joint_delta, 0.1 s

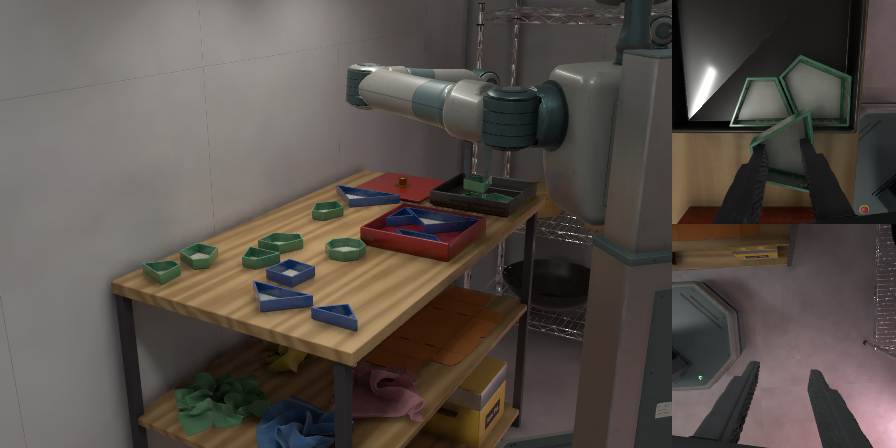R joints 126 65 -110 133 -70 90 32, 421 -320 227, 0 0 -100, 55 -84 0, 52. L joints 93 28 -94 110 -89 87 44, 549 88 95, -1 1 -100, -60 -80 0, 35. Torso joints 625. Base. Camera -1235 878 637, 92 -21 -33, -22 -97 -1

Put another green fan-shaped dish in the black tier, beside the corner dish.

R498501499502497498500500 L495410501403500493433508 T502 B500500500
